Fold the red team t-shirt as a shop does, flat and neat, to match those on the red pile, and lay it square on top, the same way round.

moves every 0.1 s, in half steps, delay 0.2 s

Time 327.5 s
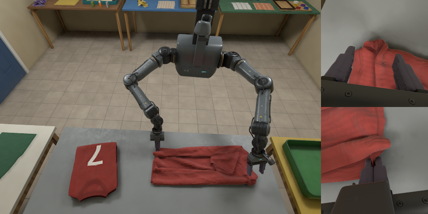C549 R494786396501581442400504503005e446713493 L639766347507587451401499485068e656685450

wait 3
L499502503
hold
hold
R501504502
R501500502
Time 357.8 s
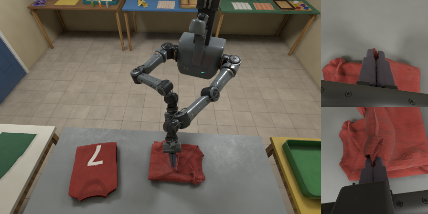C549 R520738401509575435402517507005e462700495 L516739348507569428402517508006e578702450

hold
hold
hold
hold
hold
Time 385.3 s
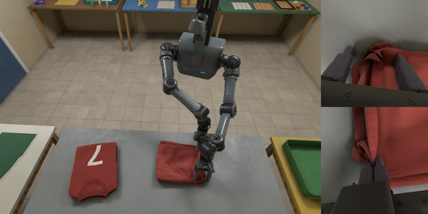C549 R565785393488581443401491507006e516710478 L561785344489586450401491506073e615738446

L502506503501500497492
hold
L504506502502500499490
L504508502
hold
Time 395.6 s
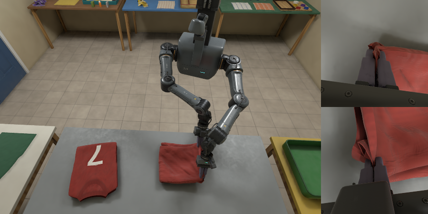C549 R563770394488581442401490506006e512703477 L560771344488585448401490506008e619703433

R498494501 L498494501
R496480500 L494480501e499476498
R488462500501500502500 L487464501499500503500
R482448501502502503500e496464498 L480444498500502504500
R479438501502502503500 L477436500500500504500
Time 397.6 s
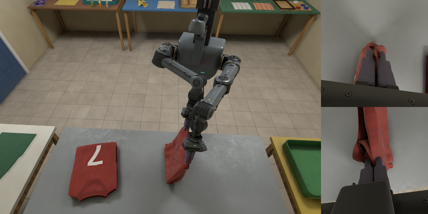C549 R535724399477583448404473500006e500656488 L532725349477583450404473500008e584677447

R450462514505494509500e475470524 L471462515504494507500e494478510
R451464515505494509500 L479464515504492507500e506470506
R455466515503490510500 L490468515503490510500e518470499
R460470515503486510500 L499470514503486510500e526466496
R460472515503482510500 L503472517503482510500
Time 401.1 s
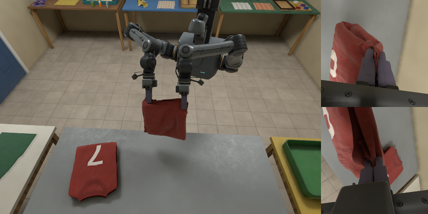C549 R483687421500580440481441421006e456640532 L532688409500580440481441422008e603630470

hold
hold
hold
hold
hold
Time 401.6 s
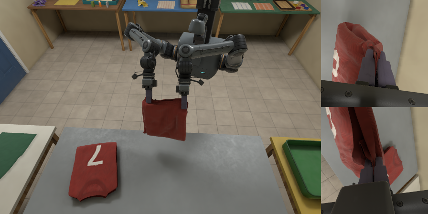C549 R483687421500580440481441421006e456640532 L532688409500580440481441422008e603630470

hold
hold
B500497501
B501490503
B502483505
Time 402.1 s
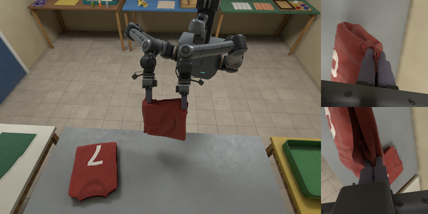C549 R483687421500580440481441421006e456640532 L532687409500580440481441422008e602630470

B503477508
B504470510
B505464511
B506459513
B507453515
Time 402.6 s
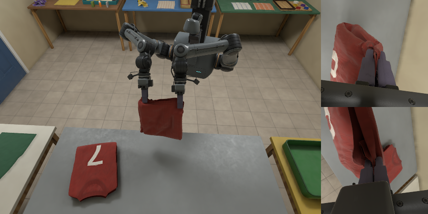C549 R475687421502580440483441421006e443640531 L524688411501580440483441421008e591630474

B507448517
B508444518
L498500501 B508440519
B509437521
B509435522
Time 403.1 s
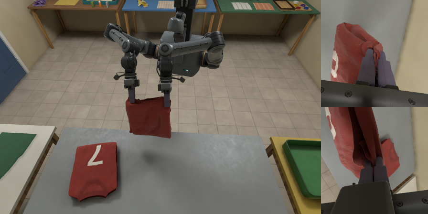C549 R455687422505580440488441420006e415640529 L504688414505580440488441420008e566630481

B510433522
B510431522
B510430522
B510430523
B510431523
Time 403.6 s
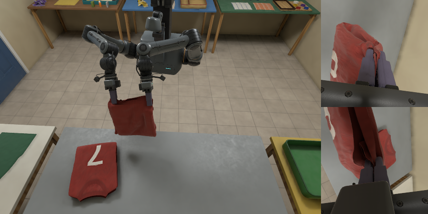C549 R429687420510580441495441419006e380640523 L479688416510580441494441419008e535630489

B510432522
B510434521
B509436520
B508440519
B508443519
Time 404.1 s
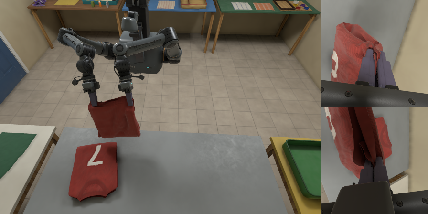C549 R403687415515580442502441419006e345640514 L453688416515580442501441419008e503630493

B507448517
B507452516
B506458514
B505463512
B504469510
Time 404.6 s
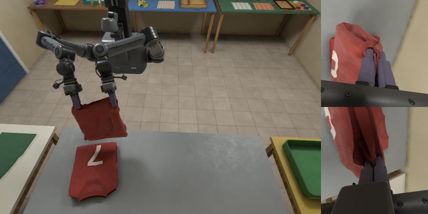C549 R383687410519580443507441419006e320640505 L433688415519580443507441420008e479630495

B503476508
B502483506
B501489503
B500495501
hold
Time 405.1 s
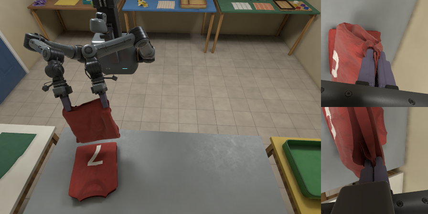C549 R374687408521580444509441420006e309640501 L423688413521580444509441420008e468630495

hold
hold
hold
R497500499
hold
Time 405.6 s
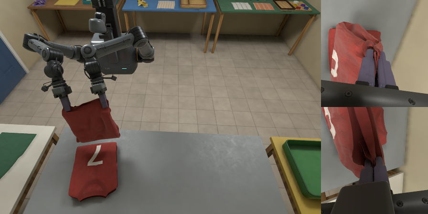C549 R374687408521580444509441420006e309640501 L423688414521580444509441420008e468630495

hold
R500500500 L500500500
hold
hold
hold
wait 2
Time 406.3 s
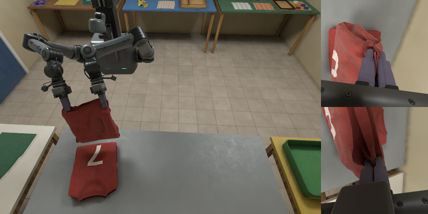C549 R374687408521580444509441420006e309640501 L423688414521580444509441420008e468630495

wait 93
R494502501 L495502503
R488506503 L489504504e486494508
R481508504500498500500 L484508507500498500500e477490516
R478510506 L478510511e474490518
R476512507 L476510510e472492516
R476512507501498502500 L476510510500498500500e475496513
R475512508 L477510512e475496513
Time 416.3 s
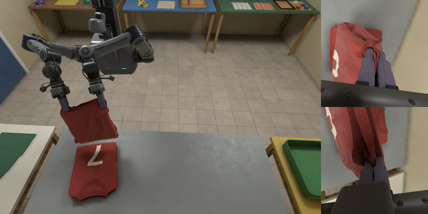C549 R369690409522580444510441420006e304643503 L419690415522580444510441420008e462628499

R476512507 L478510511501498502500e476494514
R480510505498498501500 L482510509501498502500e480498510
R486506504 L487506505
hold
R497500499 L498500501
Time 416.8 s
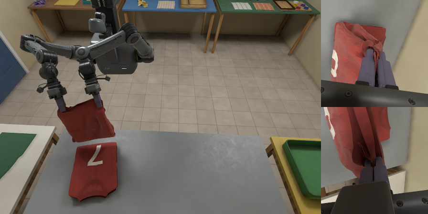C549 R364693411523580444512441420006e299645506 L413693418522580445511441420008e456628501

hold
hold
hold
hold
R500506500 L500504500
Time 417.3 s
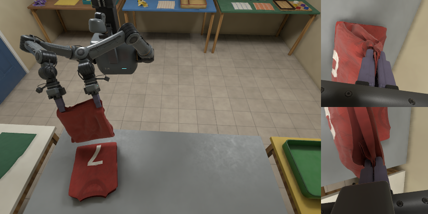C549 R363693411523580444512441420006e299645506 L412693418522580445511441420008e456628501

R500518500e502516499 L500516500e501516502
R499534498e502534499 L500534500e501534502
R498546501e500544500 L501546502e502544499
R500550500e499544498 L501548502e502544496
R499548498e499542498 L502546499e503542498
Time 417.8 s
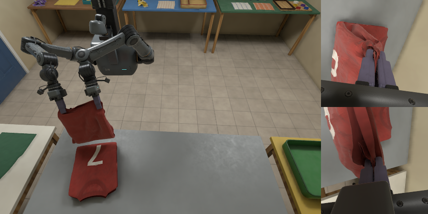C549 R363698411523580445512441420006e299652506 L412699418522580445511441420008e456634501

R499540498e500540500 L502540499e502540499
R498538501e500538500 L500536500e501540502
R498532501e503536501 L500532500e499538503
R499520498e504528502 L500520500e499530505
hold
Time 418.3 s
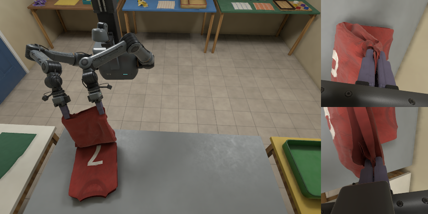C549 R363711411523580445512441420006e299663506 L412711418522580445511441420008e456645501

hold
hold
hold
hold
hold
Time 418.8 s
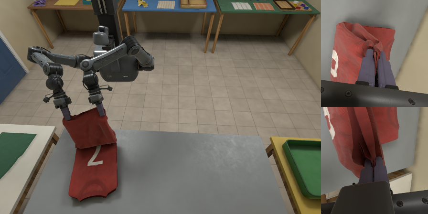C549 R363712411523580444512441420006e299665506 L412712418522580445511441420008e455647501

hold
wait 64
R501500490 L503500489498500501500
R502500480 L504500479
R504502467498500501500 L506500466497500502500
R505504457 L508502458
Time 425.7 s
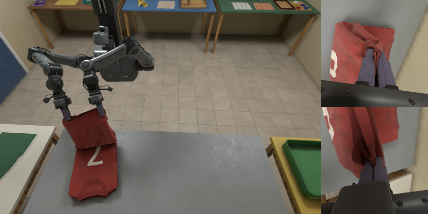C549 R364712409523580444512441420006e301665505 L413713416522580444511441420008e455648501

R506504455497500499500 L508504455497502502500
R506506455496502500500 L508504455495502503500
R504508456 L508506455
R505508457 L508506455497502502500
R505508457496500500500 L507508456495502503500
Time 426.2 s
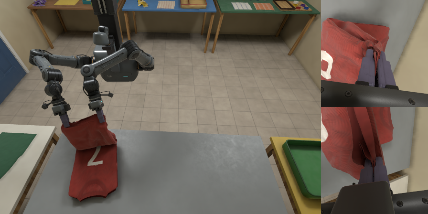C549 R365714397522579443512440421006e307666498 L414714404520579442512439422008e455652495

R505512457e519504482 L509510457495502503500e510522473
R505516457496500500500e521506481 L508514458e508526470
R505518457e520510479 L509516457497502502500e508528470
R503520459497502499500e519514477 L509518457495502503500e509530472
R506520459496502500500e519514477 L508520458e505532474
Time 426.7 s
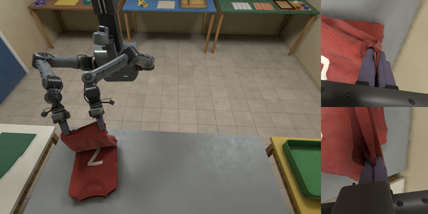C549 R367718385523577441512437423006e313668491 L416717393518577439511437423008e455659488

R504520460496500500500e519514477 L508520458495502503500e505530474
R504522460 L507522461e508530474
R503524461496502500500 L507522461497502502500e505530476
R504522460 L507522461495502503500e502528480
R503524461 L507522461e501530483
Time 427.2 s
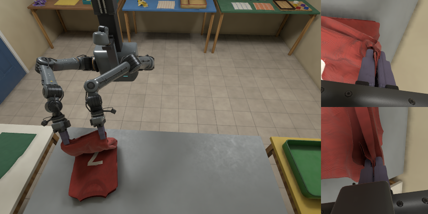C549 R369724374523575438511435425006e319672485 L418723382515576437511435425008e456667481

R504526463496500500500 L508524463497502502500e503534477
R502526464 L508524463495502503500
R502528464497502502500 L508526463495502503500
R504526463497502502500 L506526464
R504528463496502500500 L506528464497502502500
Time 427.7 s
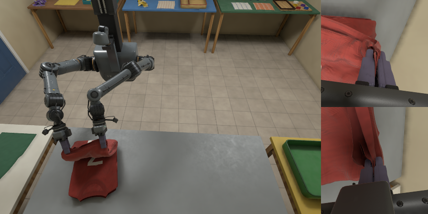C549 R370731364523574437511433426006e325678478 L419730371512574434511433427008e456676476

R500530465496502500500 L507528465495502503500e500536481
R501530467496502500500 L509528464494502501500e501540483
R504530467497502502500 L508530467494502501500
R501532467495502503500 L507530468495502503500
R501532467494502501500 L508530467495502503500
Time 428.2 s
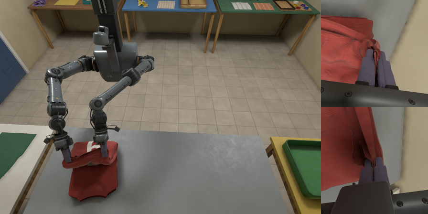C549 R371739355522572434511431428006e333685473 L420739362510572431510430429008e454686472

R500532469494502501500 L507532468494502501500
R500532469494502501500 L507532468494502501500
R499532470 L508530470
R500528477496502500500 L506526475497500502500
R500520484 L504518484496500500500
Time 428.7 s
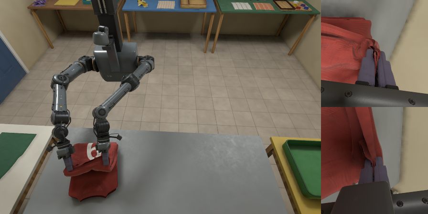C549 R373748347521570431511429431006e340695469 L422748354508569428510428431008e450697470

R497510490 L503508489496500500500
hold
hold
hold
hold
hold
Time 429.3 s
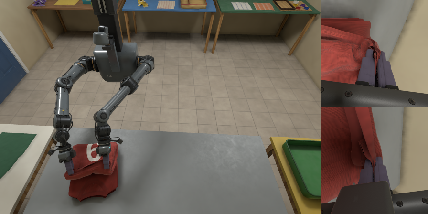C549 R373751345521568430510427432006e342698468 L422750352508568427510427433008e448701470

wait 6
R495500496498502501505 L503502498498500501503
R496500493496502500527 L504502495498500501525
R497500490496502500500 L504502491498502501500
R494500490496502500540 L503502489497502502540
R496500489493502500540 L506502490496500500500
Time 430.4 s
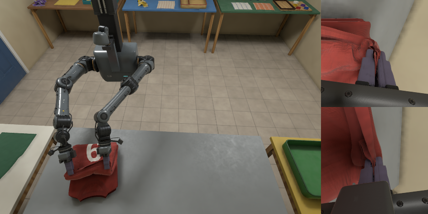C549 R373751344521567429510426433006e342698467 L422751351507567427510426433008e449701470

R500502488493502500540 L505500488495500499540
R505502492496500500528 L499502491496500500540
R501500495497500499500 L499500494496500500540
hold
hold
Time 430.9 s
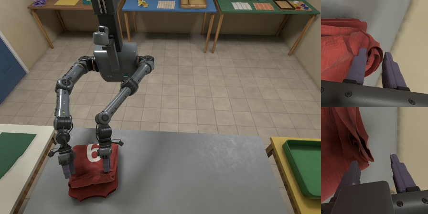C549 R373751341521564426509423437056e342700467 L423751348507564424510424436044e449703469

hold
L502500499
hold
hold
hold
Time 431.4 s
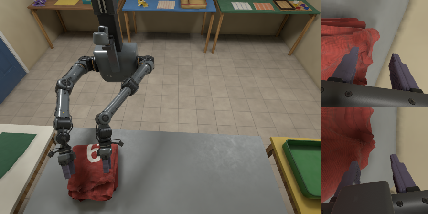C549 R373751341521564426509423437056e342700467 L423751348507564424509423436056e449703469

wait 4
R501498502499496505500 L499500503501504495500
R500496504497490511500 L498498504501510490500
R499496505496484516500 L496494505501516483500e515492498
R500494507496480521500e494494501 L499492505503520477500
R500492507495480524500 L498494508503522477500
R500494507495480524500 L495492508503522477500
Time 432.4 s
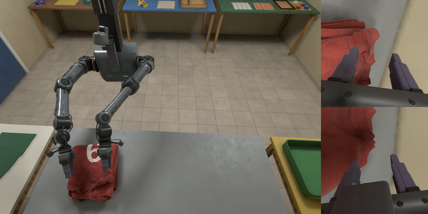C549 R373751342521564426522423440056e341698468 L422751349506564424496424435056e451701469

R500494507495480524500e495490503 L497492507505522476500e508490502
R500492507495478524497 L495494508503522477500e510492497
R498492508495478524500 L497494507503522477500e513492499
R501494509494480525500e492492502 L498492508502522476497
R501494509495480524500e492494502 L498494508502522476500e509492499
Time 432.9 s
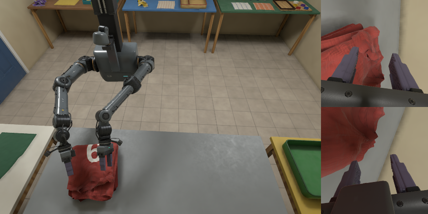C549 R372748344521566427551429451056e340695469 L421749351505565424465430438056e455697469

R501494509495480524500e497490502 L495494508505522476500
R498492508495480524500e497488502 L497492507505522476500
R497492507495480524500e495490503 L497490507503522477500e507490500
R500494507495480524500e497494502 L498494508503522477500e511494498
R502494508495478524500 L498496508503522477500
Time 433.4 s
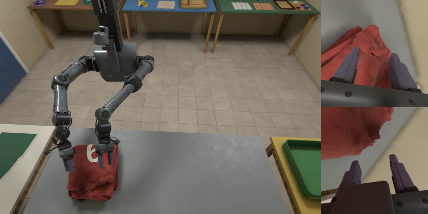C549 R372746347520567428574442466053e338693469 L420746353504566425437443447053e457694469

R500494507495478524500 L496494509503522477500
R498492508495480524500e495492503 L495492508503522477500
R498492508495480524500 L497492507503522477500
R500494507495480524497 L497494507502522476500
R502492508495480524500 L496494509502522476500
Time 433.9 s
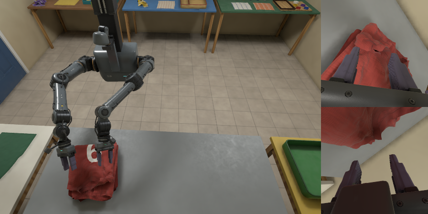C549 R372744349518568429591460485053e337690470 L420745356503567426417461461053e458691470

R501494509495478524500e495494503 L496492509505522476497
R500492507495478524500 L497492507505522476497e497498502
R498494508495480524500 L497492507503522477500e501500497
R500492507494480522500 L500494507503520477500
R500494507494480522500e492496502 L498494508503520477500
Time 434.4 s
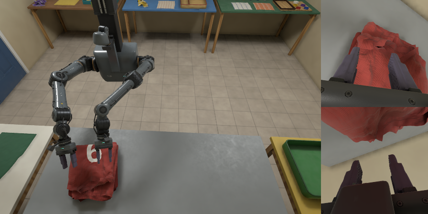C549 R372742351517569430598483506050e337687472 L419743358503569427404483480053e457689470

R499494505497484518500 L495496508501518483500
R498496504498488513500 L498496504502512487500
R501496502498494508500 L501496502500506493500
hold
hold
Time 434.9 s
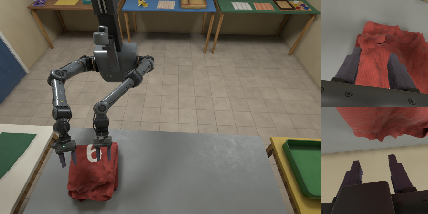C549 R372741352516570430598500522050e336685472 L418741359503570428400500495050e457686471

hold
R502500511501506495500
R505500525504512491500
R507502540507516484500
R510502548508522482503
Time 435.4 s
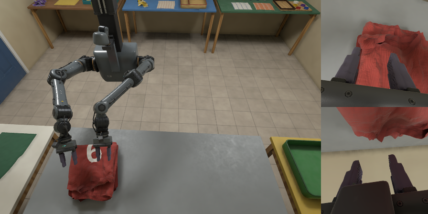C549 R373741354515570430598498518050e334684473 L418741359503569428400500496050e457686471

R511502549509524480500
R514502550508524479500
R513502548508524479500
R511502547509524480504
R510504545509524480500
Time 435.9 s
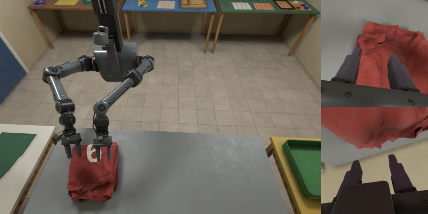C549 R376742367513572432598479497053e325682477 L418741359503569428400500496050e457686471

R512506544509524480500
R511506542509524480500
R512506539509524480500
R513506537508524482500
R514506536507524480503
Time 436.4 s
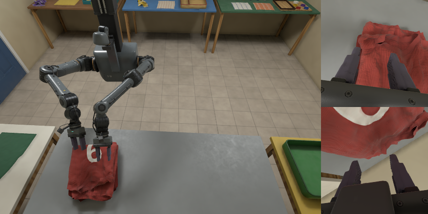C549 R379743380512575435588462472054e320682479 L418741360503569428400500496050e457686471

R513506534508524479500
R512508532509524480500
R512512532509524480500
R512514532509524480504
R514516531508524479500
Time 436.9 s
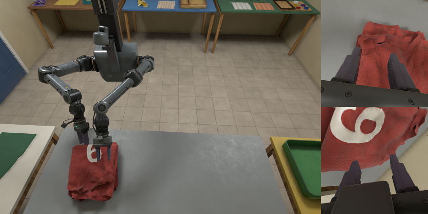C549 R383745389511577438570449450057e318684479 L418741359503569428400500496050e457686471

R516518530508524479500
R515520529509524480500
R514522527508524482500
R514522524508524482500
R513526525509524480500
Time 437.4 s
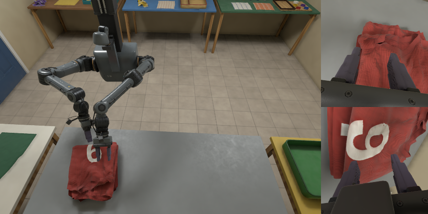C549 R387749398513580441545442432058e316687478 L418741360503569428400500496050e457686471

R514526524508524479500
R515524521507522480500
R512520516507518484500
R509514511506512490500
R505508504503506493500
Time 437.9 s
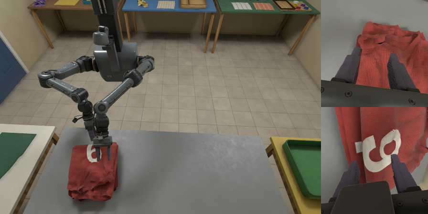C549 R391756404515581444517442421058e316692477 L418741360503569428400500496050e457686471

hold
hold
hold
R501504497498500501500
R500508493
